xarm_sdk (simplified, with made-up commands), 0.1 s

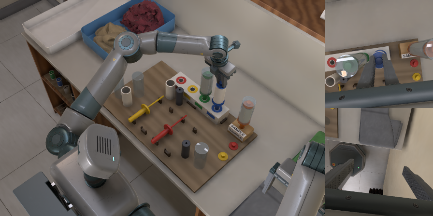R 381 -469 477, 0 0 -100, 0 -100 0, 128. L 754 71 255, 26 0 -97, 0 -100 0, 19. Base. Camera -145 -535 1461, 41 45 -80, 74 -67 0
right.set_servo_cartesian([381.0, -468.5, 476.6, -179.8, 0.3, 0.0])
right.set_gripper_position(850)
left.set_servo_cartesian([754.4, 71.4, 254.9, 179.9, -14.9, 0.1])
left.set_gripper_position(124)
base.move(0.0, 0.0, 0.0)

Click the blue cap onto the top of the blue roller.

right.set_servo_cartesian([379.4, -468.6, 477.4, -179.9, 0.1, 0.0])
left.set_servo_cartesian([754.0, 71.4, 261.2, 180.0, -14.9, 0.1])
left.set_gripper_position(2)
